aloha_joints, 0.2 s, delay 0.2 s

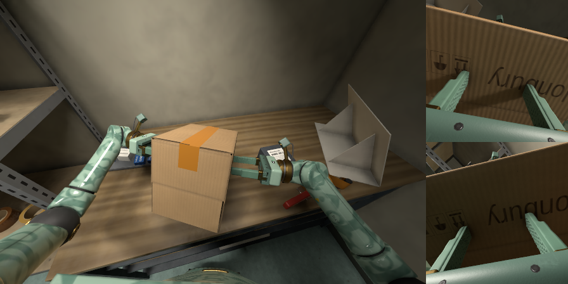R joints 14 32 -22 115 122 -62 -18, 397 -55 210, 15 99 -6, 86 -16 -49, 81. L joints 33 30 -15 81 160 -116 -10, 444 163 214, -21 -98 -6, -86 16 49, 80. Torso joints 398. Base. Head 3 45. Camera 128 4 577, 71 4 -71, 5 -100 0
[0.568, 0.526, -0.268, 1.408, 2.800, -2.016, -0.183, 0.73, 0.239, 0.550, -0.378, 2.007, 2.125, -1.081, -0.308, 0.73, 0.398, 0.000, 0.000, 0.000, 0.053, 0.786]

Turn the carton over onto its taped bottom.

[0.491, 0.525, -0.291, 1.486, 2.770, -1.832, -0.021, 0.73, 0.147, 0.582, -0.342, 2.027, 2.202, -0.984, -0.178, 0.73, 0.398, 0.000, 0.000, 0.000, 0.053, 0.786]
